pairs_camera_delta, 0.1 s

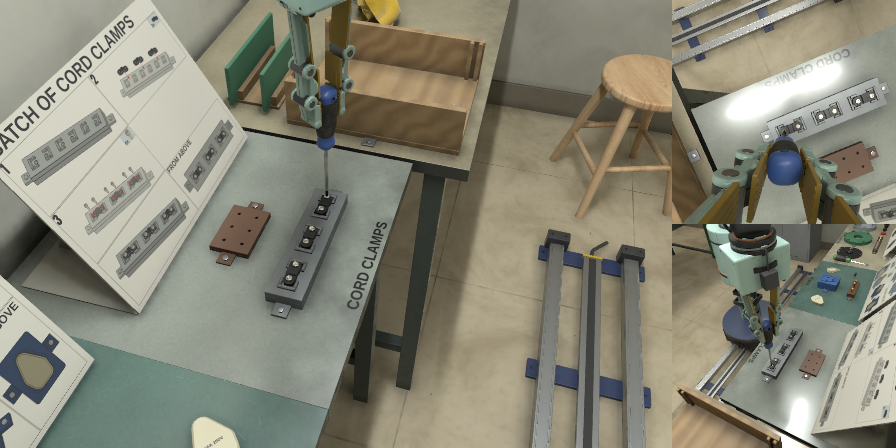R -18 -172 891, 0 70 71, -74 48 -47, 32. Camera 726, 0 -70 -71

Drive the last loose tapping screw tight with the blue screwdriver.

position x=+0 y=-2 z=-3 rotation rx=+0.5 ry=-3.0 rz=-2.7 grip=-32
